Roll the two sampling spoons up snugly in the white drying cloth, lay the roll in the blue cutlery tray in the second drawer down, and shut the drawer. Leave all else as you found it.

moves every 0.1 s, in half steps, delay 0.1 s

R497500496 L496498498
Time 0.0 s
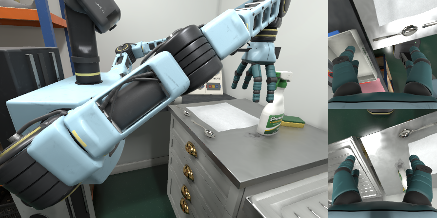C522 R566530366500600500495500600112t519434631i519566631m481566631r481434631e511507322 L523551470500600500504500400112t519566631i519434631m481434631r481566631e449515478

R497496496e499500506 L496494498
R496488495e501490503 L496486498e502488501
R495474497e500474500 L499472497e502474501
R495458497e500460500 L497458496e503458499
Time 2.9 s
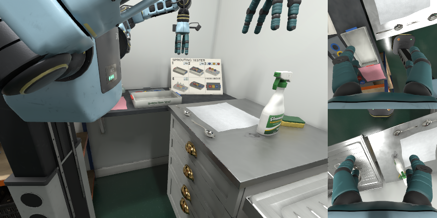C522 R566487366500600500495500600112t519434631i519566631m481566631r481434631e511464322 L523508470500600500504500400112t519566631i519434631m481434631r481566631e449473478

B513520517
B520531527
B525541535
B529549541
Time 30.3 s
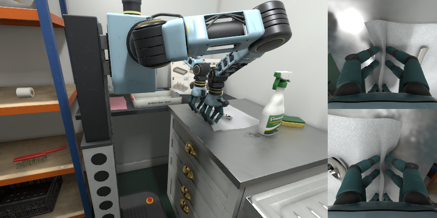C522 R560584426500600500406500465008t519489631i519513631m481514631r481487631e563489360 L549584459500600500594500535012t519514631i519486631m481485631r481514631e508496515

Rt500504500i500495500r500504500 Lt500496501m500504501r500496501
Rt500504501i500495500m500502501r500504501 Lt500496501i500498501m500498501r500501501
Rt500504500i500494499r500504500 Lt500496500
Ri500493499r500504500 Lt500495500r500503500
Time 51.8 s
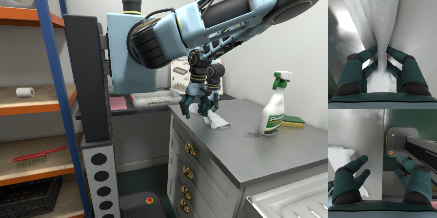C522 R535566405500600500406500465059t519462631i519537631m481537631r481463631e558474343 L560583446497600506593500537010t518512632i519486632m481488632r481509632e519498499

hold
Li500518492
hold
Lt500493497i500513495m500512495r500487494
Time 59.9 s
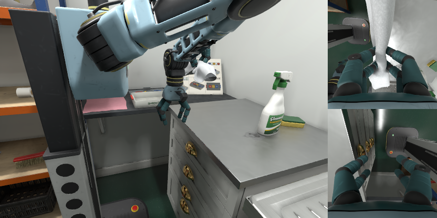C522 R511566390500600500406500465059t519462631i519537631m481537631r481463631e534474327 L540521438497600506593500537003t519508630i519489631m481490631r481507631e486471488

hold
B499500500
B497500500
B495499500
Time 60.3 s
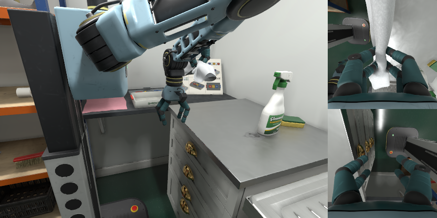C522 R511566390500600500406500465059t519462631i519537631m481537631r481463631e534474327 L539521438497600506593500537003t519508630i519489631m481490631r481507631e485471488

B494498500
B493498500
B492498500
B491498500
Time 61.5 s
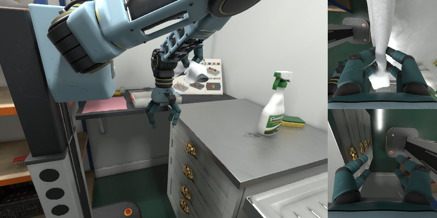C522 R502566384500600500406500465059t519462631i519537631m481537631r481463631e525474321 L530521432497600506593500537003t519508630i519489631m481490631r481507631e476471482

B495499500
B496499500
hold
hold
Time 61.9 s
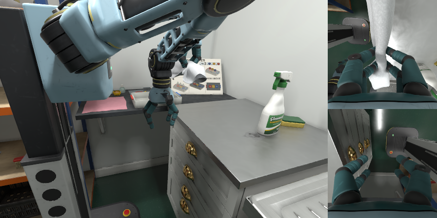C522 R500566383500600500406500465059t519462631i519537631m481537631r481463631e523474320 L528521431497600506593500536003t519508630i519489631m481490631r481507631e474471481

B499500500
B497499500
B495499500
B494498500
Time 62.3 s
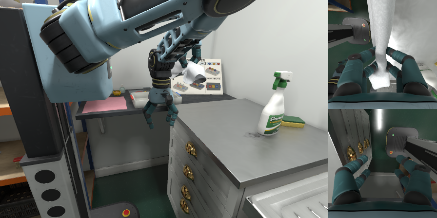C522 R499566382500600500406500465059t519462631i519537631m481537631r481463631e522474319 L527521431497600506593500536003t519508630i519489631m481490631r481507631e474471480

B493498500
B492498500
B491498500
B490497500
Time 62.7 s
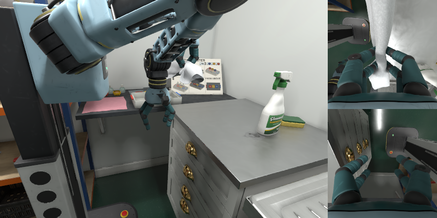C522 R496566380500600500406500465059t519462631i519537631m481537631r481463631e519474318 L524521429497600506593500536003t519508630i519489631m481490631r481507631e471471479

B490497500
B490497500
B490498499
B490498500
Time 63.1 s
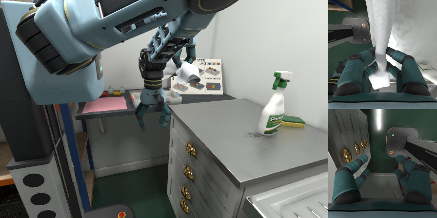C522 R493566378500600500406500465059t519462631i519537631m481537631r481463631e516474315 L521521426497600506593500536003t519508630i519489631m481490631r481507631e468471476

B491498500
B492497500
B493498500
B494498500
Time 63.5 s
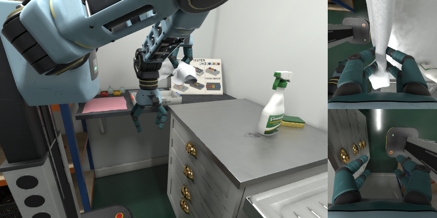C522 R490566376500600500406500465059t519462631i519537631m481537631r481463631e513474313 L518521425497600506593500536003t519508630i519489631m481490631r481507631e464471474

B495499500
hold
hold
B499500500
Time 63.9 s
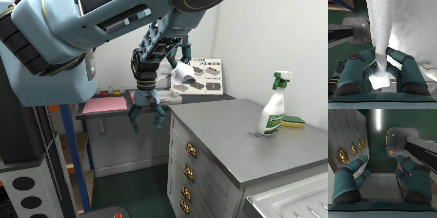C522 R488566375500600500406500465059t519462631i519537631m481537631r481463631e511474312 L516521423497600506593500536003t519508630i519489631m481490631r481507631e463471473

B498499500
B496499500
B495499500
B493498500
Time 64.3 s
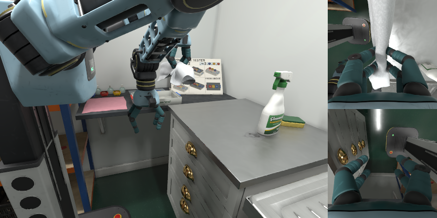C522 R487566374500600500406500465059t519462631i519537631m481537631r481463631e510474312 L515521423497600506593500536003t519508630i519489631m481490631r481507631e462471473

B492498500
B491498500
B491497500
B490497500
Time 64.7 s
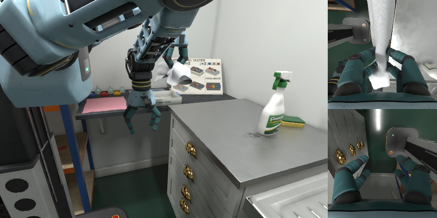C522 R484566373500600500406500465059t519462631i519537631m481537631r481463631e507474310 L512521421497600506593500536003t519508630i519489631m481490631r481507631e459471471

B490497500
B490497499
B490497500
B490498500
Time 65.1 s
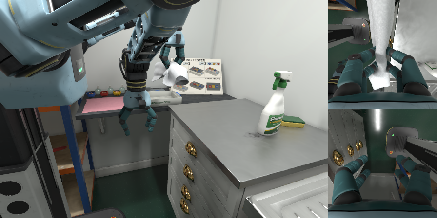C522 R481566370500600500406500465059t519462631i519537631m481537631r481463631e504474307 L509521418497600506593500536003t519508630i519489631m481490631r481507631e456471469

B491498500
B492498500
B494498500
B495499500
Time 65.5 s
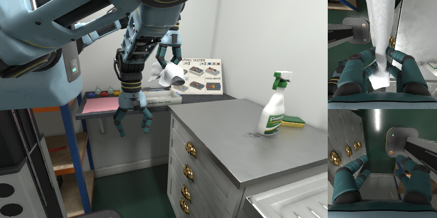C522 R477566368500600500406500465059t519462631i519537631m481537631r481463631e500474305 L505521416497600506593500536003t519508630i519489631m481490631r481507631e452471466

B497499500
B498500500
hold
B498500500
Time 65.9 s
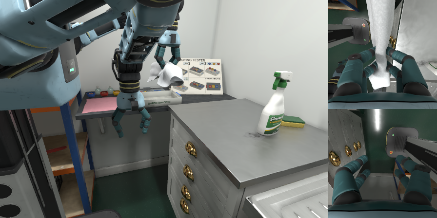C522 R476566367500600500406500465059t519462631i519537631m481537631r481463631e499474305 L505521416497600506593500536003t519508630i519489631m481490631r481507631e451471466

B497499500
B495498500
B494498500
B493498500
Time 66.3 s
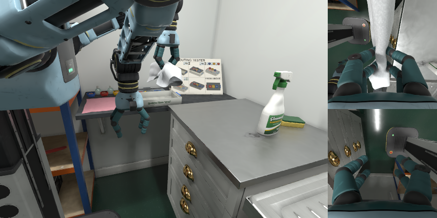C522 R475566367500600500406500465059t519462631i519537631m481537631r481463631e498474304 L503521415497600506593500536003t519508630i519489631m481490631r481507631e450471465

B492498500
B491498500
B490498500
B490497500
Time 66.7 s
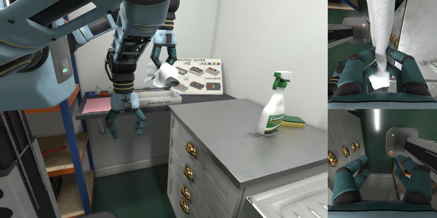C522 R472566365500600500406500465059t519462631i519537631m481537631r481463631e495474302 L500521413497600506593500536003t519508630i519489631m481490631r481507631e447471463

B489497500
B490497500
B490498499
B491498500
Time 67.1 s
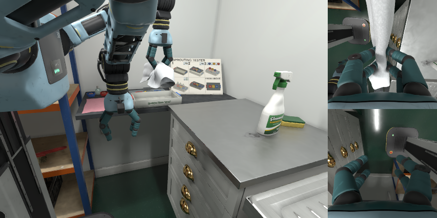C522 R469566362500600500406500465059t519462631i519537631m481537631r481463631e491474300 L497521411497600506593500536003t519508630i519489631m481490631r481507631e443471461

B492498500
B494498500
B495498500
B496499500
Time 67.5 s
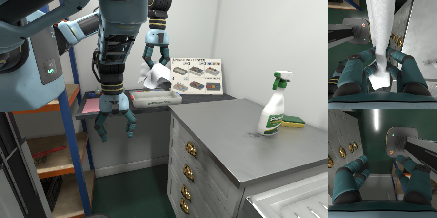C522 R465566360500600500406500465059t519462631i519537631m481537631r481463631e488474298 L494521409497600506593500536003t519508630i519489631m481490631r481507631e441471459

B497499500
hold
B499500500
B498500500
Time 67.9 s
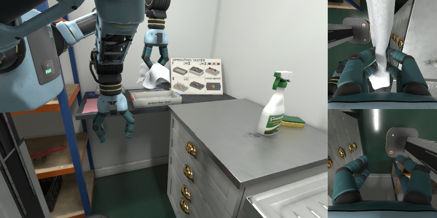C522 R465566360500600500406500465059t519462631i519537631m481537631r481463631e487474297 L493521408497600506593500536003t519508630i519489631m481490631r481507631e439471458

B496499500
B494498500
B493498500
B492498500
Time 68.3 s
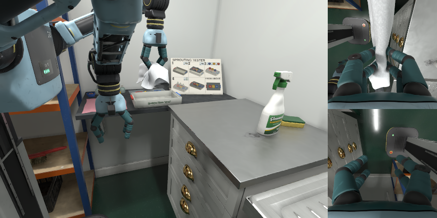C522 R463566359500600500406500465059t519462631i519537631m481537631r481463631e486474296 L491521407497600506593500536003t519508630i519489631m481490631r481507631e438471457

B491498500
B490497500
B490497500
B490497500
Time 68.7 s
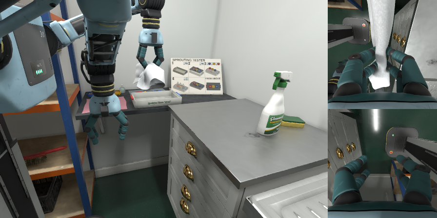C522 R460566357500600500406500465059t519462631i519537631m481537631r481463631e483474294 L488521405497600506593500536003t519508630i519489631m481490631r481507631e435471455

B490498500
B490498500
B491498500
B492497500
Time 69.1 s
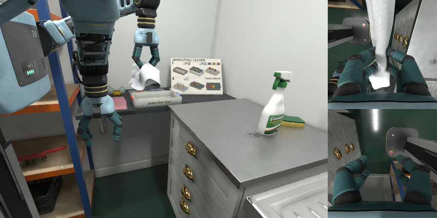C522 R456566354500600500406500465059t519462631i519537631m481537631r481463631e479474292 L484521403497600506593500536003t519508630i519489631m481490631r481507631e431471453

B493498500
B494499500
B496499500
B497499500
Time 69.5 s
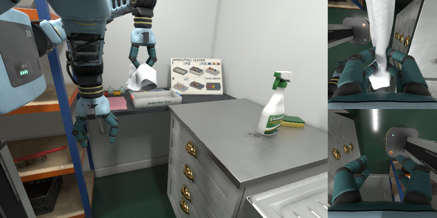C522 R454566353500600500406500465059t519462631i519537631m481537631r481463631e477474290 L482521401497600506593500536003t519508630i519489631m481490631r481507631e429471451

hold
hold
hold
hold
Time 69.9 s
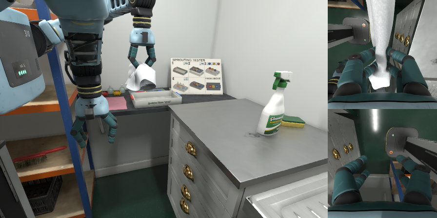C522 R453566352500600500406500465059t519462631i519537631m481537631r481463631e476474290 L481521401497600506593500536003t519508630i519489631m481490631r481507631e428471451

hold
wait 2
R497502500 L497502500
R497510500e500512500 L497508500e501512499
R497520500e500522500 L497520500e501522499
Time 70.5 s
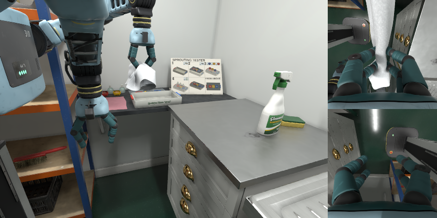C522 R453566352500600500406500465059t519462631i519537631m481537631r481463631e476474290 L481521401497600506593500536003t519508630i519489631m481490631r481507631e428471451

R499532499e499534499 L497530500e501534499
R499542499e501546499 L497542500e501546499
R499554499e501554501 L497554500e503554500
R497566500e504562504 L497564500e503560500
